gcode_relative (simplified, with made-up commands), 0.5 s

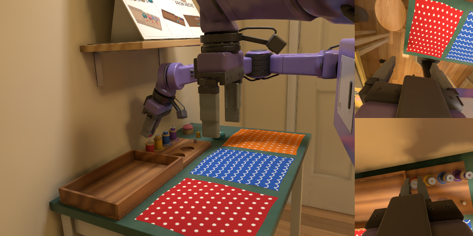R 676 -84 97, 49 -8 -87, -17 -99 0, 20. L 360 250 232, 0 0 -100, -16 -99 0, 94. Base. Camera 252 758 373, 34 -91 -24, -94 -34 -5

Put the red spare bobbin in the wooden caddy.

T1 G91 G1 X0.4 Y0.4 Z-7.5 A0.0 B0.0 C0.0 S17.3
